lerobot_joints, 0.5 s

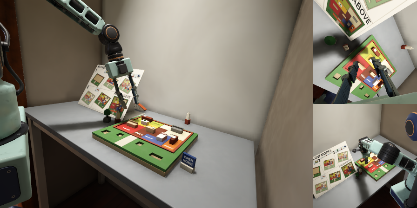R joints -93 46 -76 119 -138 -43 -84, 449 185 124, 29 -18 -94, 94 -15 32, 48. Torso joints 338. Base. Camera 109 -352 283, 66 71 -24, 74 -66 10
{"j1.pos": -92.6, "j2.pos": 45.7, "j3.pos": -76.3, "j4.pos": 118.5, "j5.pos": -137.8, "j6.pos": -42.9, "j7.pos": -83.7, "grip.pos": 35, "t1.pos": 337.9, "forward.pos": 0.0, "left.pos": 0.0, "turn_left.pos": 0.0}

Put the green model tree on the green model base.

{"j1.pos": -104.7, "j2.pos": 41.0, "j3.pos": -79.8, "j4.pos": 129.3, "j5.pos": -125.1, "j6.pos": -31.0, "j7.pos": -73.4, "grip.pos": 35, "t1.pos": 337.9, "forward.pos": -0.2, "left.pos": 0.0, "turn_left.pos": 0.0}
